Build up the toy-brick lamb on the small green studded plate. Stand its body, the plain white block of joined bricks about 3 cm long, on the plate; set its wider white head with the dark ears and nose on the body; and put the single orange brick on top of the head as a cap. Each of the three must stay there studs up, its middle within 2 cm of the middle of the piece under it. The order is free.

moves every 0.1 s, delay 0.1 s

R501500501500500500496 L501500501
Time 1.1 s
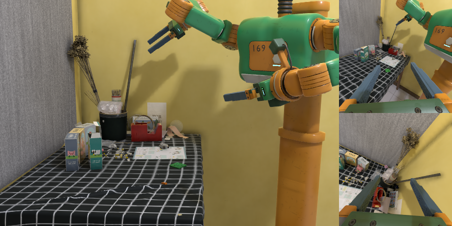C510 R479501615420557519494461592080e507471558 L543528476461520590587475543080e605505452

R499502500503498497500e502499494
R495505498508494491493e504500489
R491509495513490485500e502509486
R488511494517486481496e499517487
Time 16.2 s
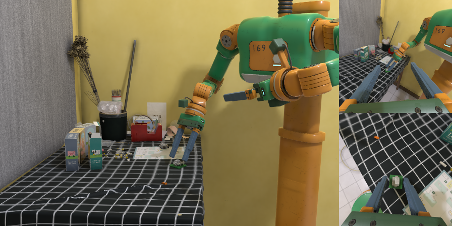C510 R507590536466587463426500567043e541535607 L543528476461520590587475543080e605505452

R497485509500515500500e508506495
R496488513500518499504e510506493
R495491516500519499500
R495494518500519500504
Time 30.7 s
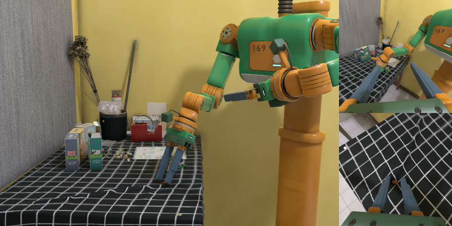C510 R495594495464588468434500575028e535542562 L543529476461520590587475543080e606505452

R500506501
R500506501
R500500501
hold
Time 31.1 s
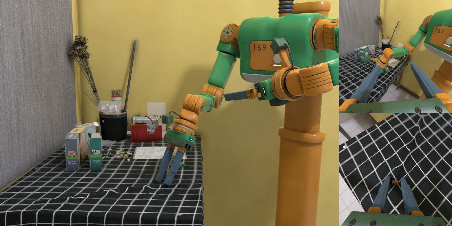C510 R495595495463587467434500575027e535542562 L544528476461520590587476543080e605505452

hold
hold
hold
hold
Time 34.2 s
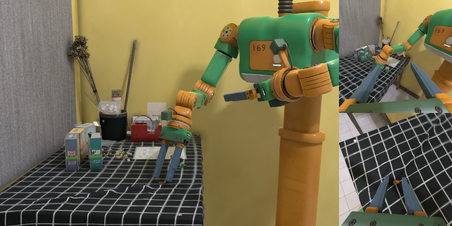C510 R495593495472587460417499556030e527539568 L543528476461520590587475543080e606505452

R500503501500489499500
R501505501500496500500e493494501
R501504501e495495500
R501503501e496496500
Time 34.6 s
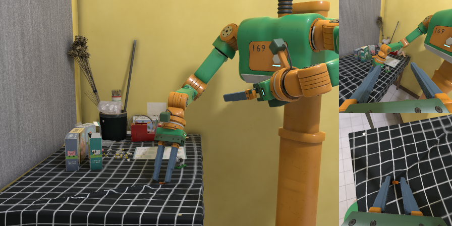C510 R494594495480588456409500541026e520535571 L543528476461520590587475543080e606505452

Re498498499
hold
hold
R500500501500500500474
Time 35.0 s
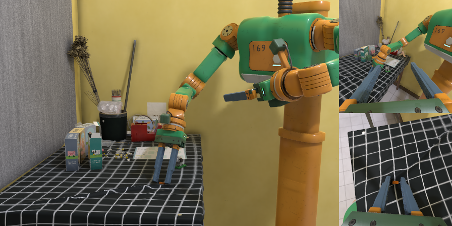C510 R494595495480588456409500541026e519534571 L543529476461520590587475543080e606505452

hold
R501499501
hold
hold
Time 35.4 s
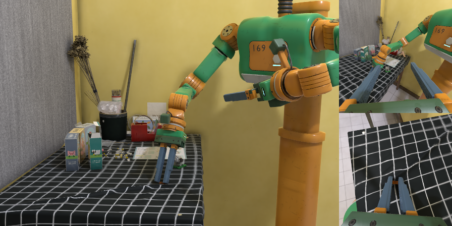C510 R494595495480588456409500541015e519534571 L543529476461520590587475543080e606505452

hold
R500492501
R501483502e491492504
R502472506500502500500e488490508
R504464513500505500500
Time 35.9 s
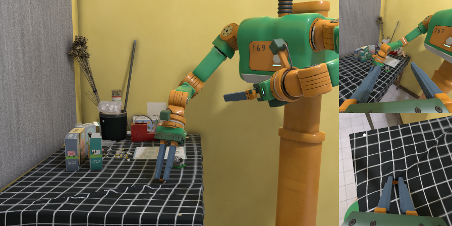C510 R494592496480587456409500541015e518533572 L543529476461520590587475543080e606505452

R508469527500508500500
R513479540500509500500
R515490547500509499500
R515497550500509499500
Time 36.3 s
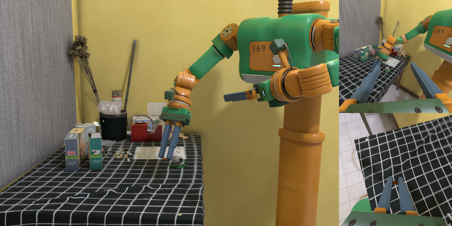C510 R497580503476587457413499548015e515530582 L543529476461520590587475543080e606505452

R516501551501508500500
R516502550501508500500
R515505547501509499500
R513508541501508499500
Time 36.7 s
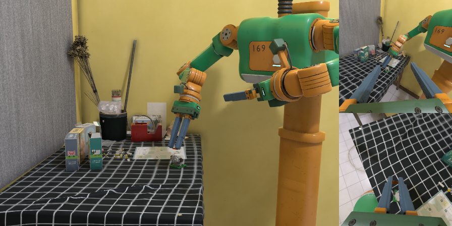C510 R504578527470587460420500560015e518524601 L543528476461520590587475543080e605505452

R509512528501505500500
R505513514501502500500
R502509505
hold
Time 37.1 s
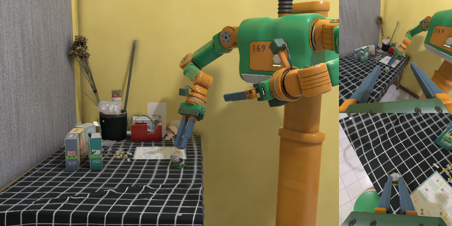C510 R508582539468587463425500566015e521518610 L543528476461520590587475543080e605505452

hold
hold
hold
R497504497500502500500
R495507494500503500500
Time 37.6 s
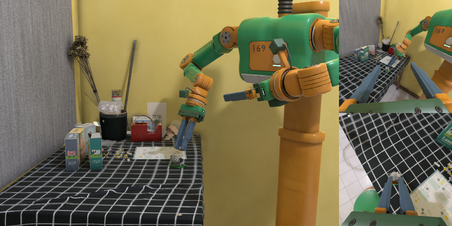C510 R508583539468587464425500566015e521518610 L543528476461520590587475543080e605505452

R496508495
R498508498
R500506500
R501504501
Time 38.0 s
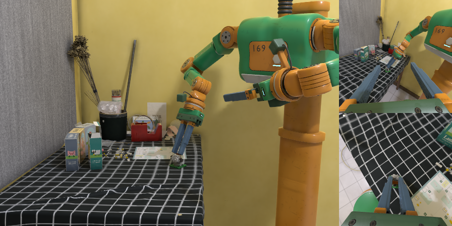C510 R506586537467588465427500568015e522522608 L543529476461520590587475543080e605505452

R501504501
R500506500
hold
hold
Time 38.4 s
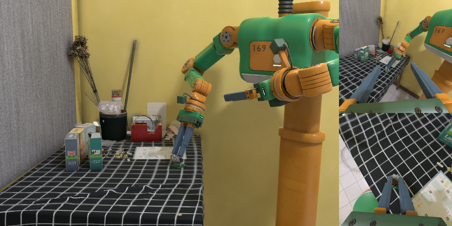C510 R506587537467587464427500568015e522523607 L543528476461520590587475543080e605505452

hold
R501502501
R501500501
hold
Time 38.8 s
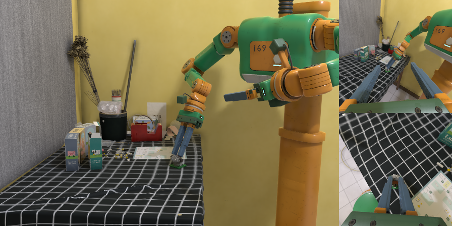C510 R506588537467587464427500568015e522523607 L543529476461520590587475543080e605505452

R500500501500500500510
R501500501500500500509
R501500501
hold
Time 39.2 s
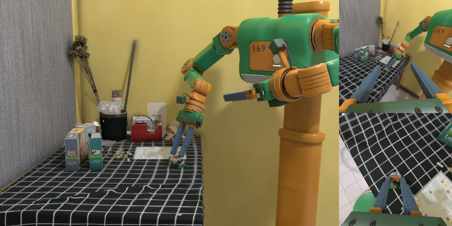C510 R506588537467587465427500568024e522522607 L543528476461520590587475543080e605505452

R500499501
R501494501
R501488500500500500516
R499479499
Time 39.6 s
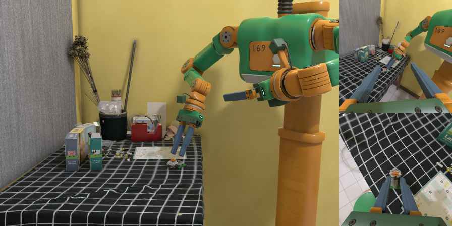C510 R506587537467588464427500568024e522522608 L543528476461520590587475543080e605505452

R496473496500500500530e494494499
R494472493
R492473491500500500506
R493479492
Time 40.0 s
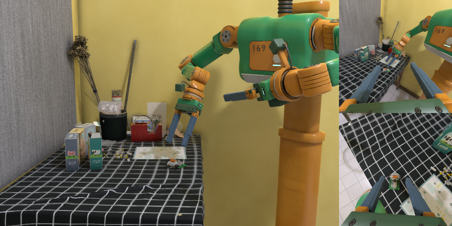C510 R505576535467588465427500568054e519519607 L543528476461520590587475543080e605505452

R495487494
R498494497
hold
hold
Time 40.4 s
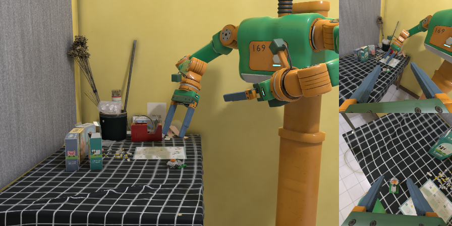C510 R502570532467588465427500568060e516519604 L543529476461520590587475543080e605505452

R501500501
R500501501500500500497
R500506501504500497500
R501512501508500493497
R501515501510500490500
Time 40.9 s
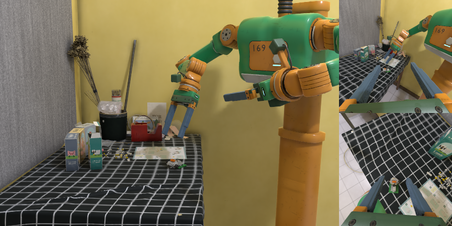C510 R502571532469589467427500568057e516520603 L543528476461520590587475543080e605505452

R502517501511500489497
R502517502512500489500
R502516502512499490497
R503516502512499489500
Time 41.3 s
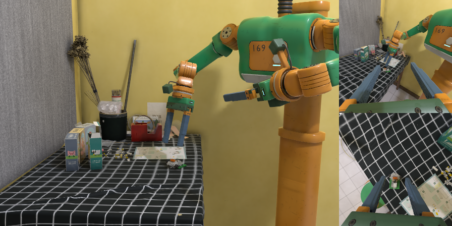C510 R502578533483597482427500568051e514524595 L543529476461520590587475543080e605505452

R503516502511500490500
R502514502508500492500
R502512502505500495500
R502507501
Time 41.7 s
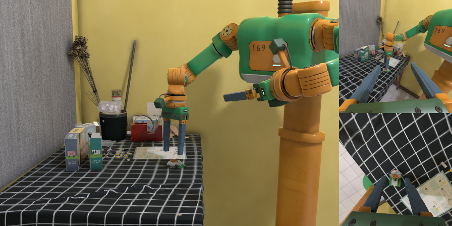C510 R503585533498600497426500567048e513527585 L543529476461520590587475543080e606505452

R501502501501500500497
hold
hold
hold
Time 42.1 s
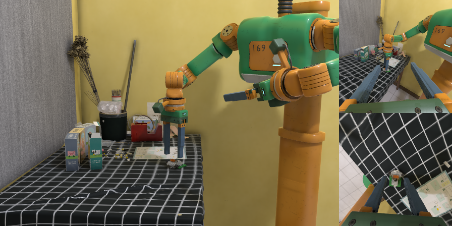C510 R503587533500600500426500567045e513527584 L543528476461520590587475543080e606505452

hold
R500504501499501500487
R499507501499501500481
R499508501
R500507501
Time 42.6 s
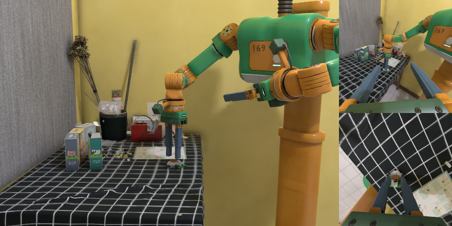C510 R503588533500600499427500568026e513528584 L543529476461520590587475543080e606505452

R500505500
R500503500
hold
R501501501
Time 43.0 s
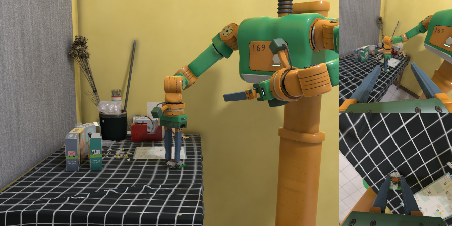C510 R502591533500600499427500568026e514528584 L543529476461520590587475543080e606505452

R501500501500500500474
hold
hold
hold
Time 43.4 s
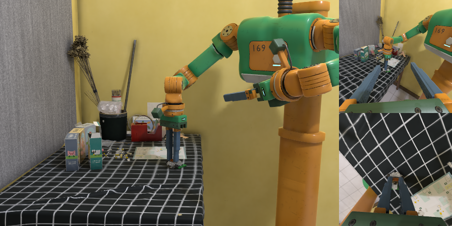C510 R503591533500600499427500568015e514528584 L543529476461520590587475543080e606505452

hold
hold
R501498501
R501495501500500501500
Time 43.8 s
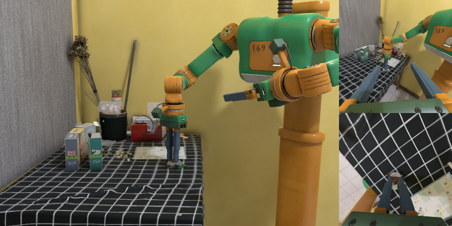C510 R503591533500600499427500568015e514528584 L543529476461520590587475543080e606505452

R501492501498500503500
R501491502495500505500
R503491504491500508500
R504491506488500511500
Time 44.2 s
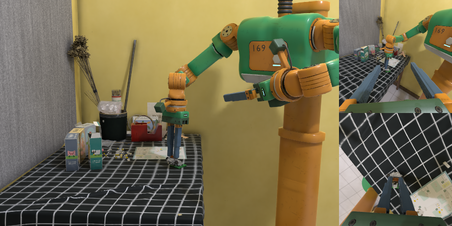C510 R503588533495600496427500568015e514527587 L543529476461520590587475543080e606505452

R507492508486500513500
R508495509486500513500
R509497510486500513500
R509499510486500513500
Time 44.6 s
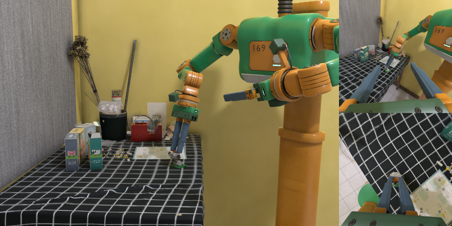C510 R505585536478595477427500568015e517523601 L543528476461520590587475543080e605505452

R509501510488500512500e516491524
R509501508489500510500
R506501506492500507500
R504501504496499505500
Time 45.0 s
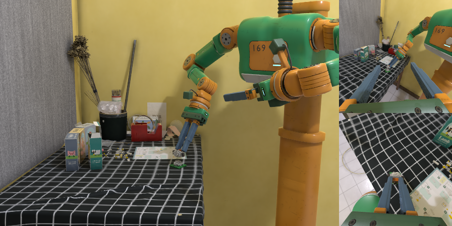C510 R510584540462582458427501568015e524519612 L543528476461520590587475543080e605505452

R502501502498499503500
R501500501499500501500
R500500501
hold
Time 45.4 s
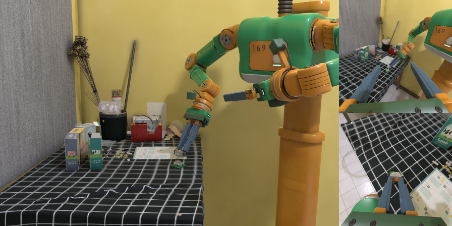C510 R510585541459580456427500568015e525518614 L543529476461520590587475543080e605505452

hold
R499502498
R497503496
R497504497
R498505498
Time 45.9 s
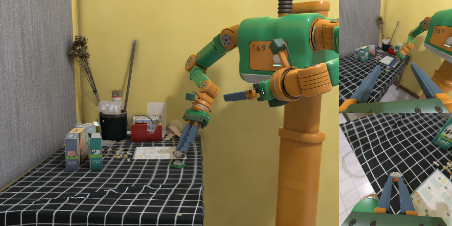C510 R509586540459580456427500568015e526519613 L543528476461520590587475543080e605505452

R499504499
R500504500
R501503501
R501503501
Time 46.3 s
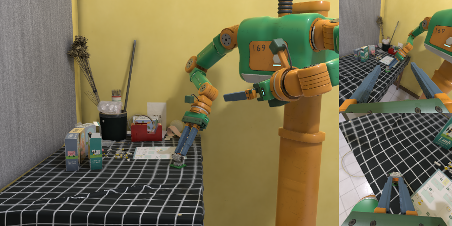C510 R508587539459580456427500568015e526520612 L543528476461520590587475543080e605505452

hold
R500502500
hold
hold
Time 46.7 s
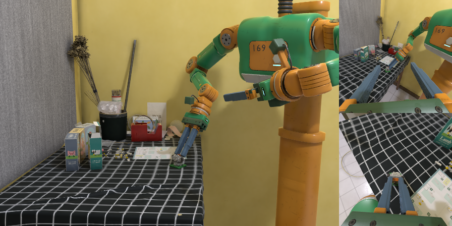C510 R508588539459580456427500568015e526521612 L543528476461520590587475543080e605505452

hold
hold
hold
hold
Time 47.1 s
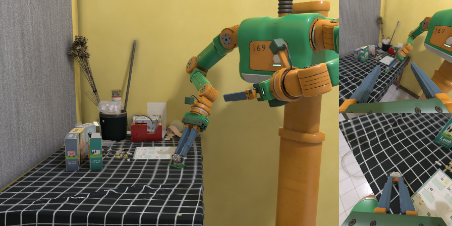C510 R508588539459580456427500568015e526521612 L543529476461520590587475543080e605505452

R500502501
hold
R500502500
R500503500
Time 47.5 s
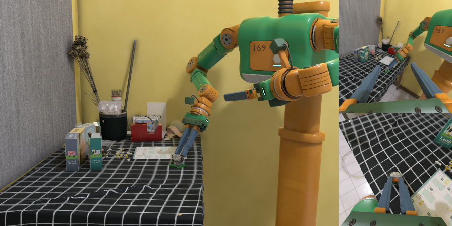C510 R509589539459580456427500568015e526521612 L543528476461520590587475543080e605505452

hold
hold
hold
R499502500502500498500
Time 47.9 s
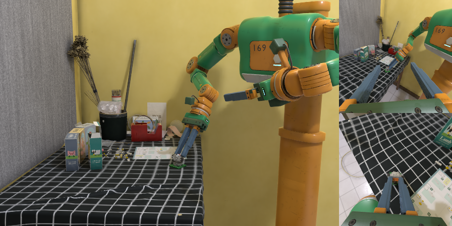C510 R509589539459580456427500568015e526521612 L543528476461520590587475543080e605505453

R499502499505500496500
R499501499506501495500
R500501500505500495500
R500501500
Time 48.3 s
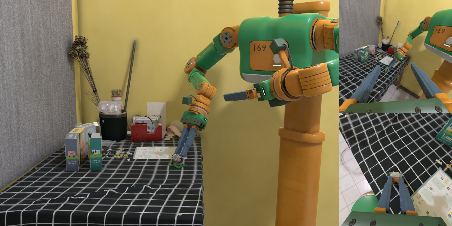C510 R508589539463585461427500568015e525522610 L543528476461520590587475543080e605505452

R500500501
hold
hold
hold
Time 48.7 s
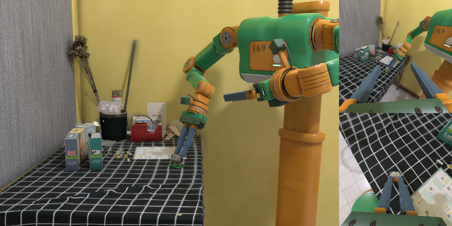C510 R508589539465586462427500568015e524521610 L543528476461520590587475543080e605505452

R501500500500500500521
hold
hold
hold
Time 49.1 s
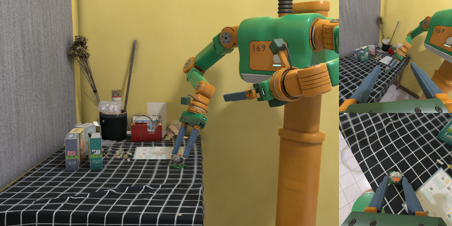C510 R508589539465586462427500568036e524521610 L543528476461520590587475543080e605505452

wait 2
R500492501
R498483502500500500512
R489475506
R480471513500500500513
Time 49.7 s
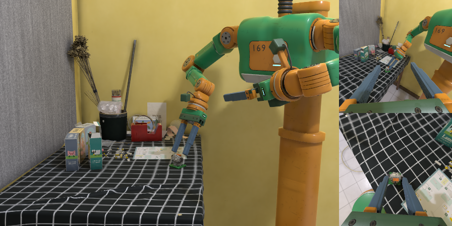C510 R508585539465586462427500568044e522519610 L543528476461520590587475543080e605505452

R476473520
R478478523500500500503
R485483520
R493488513
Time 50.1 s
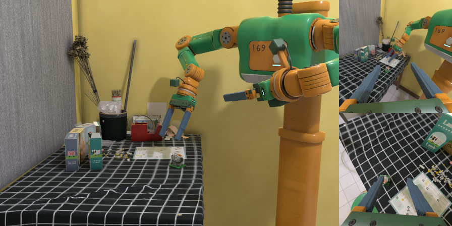C510 R498574547465586463427500568060e516498614 L543529476461520590587475543080e605505452

R498494507
hold
hold
hold
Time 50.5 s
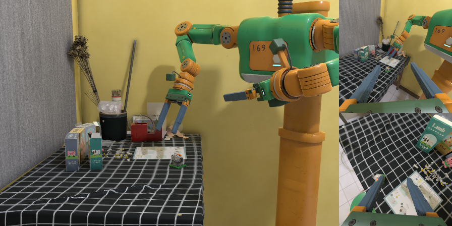C510 R496571550465586463427500568060e515488613 L543528476461520590587475543080e605505452

hold
hold
hold
hold
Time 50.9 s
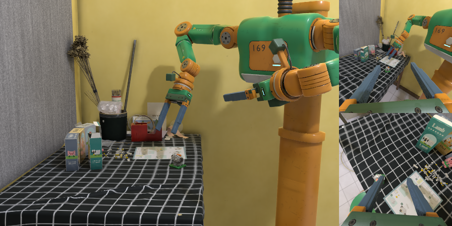C510 R496571550465586463427500568060e515488613 L543528476461520590587475543080e605505452

hold
hold
hold
hold
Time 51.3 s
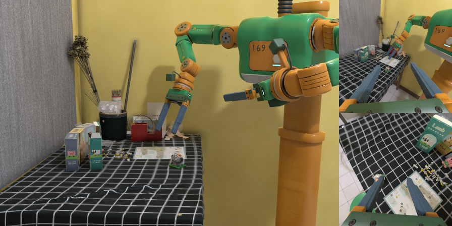C510 R496571550465586463427500568060e515488613 L543528476461520590587475543080e605505452

done
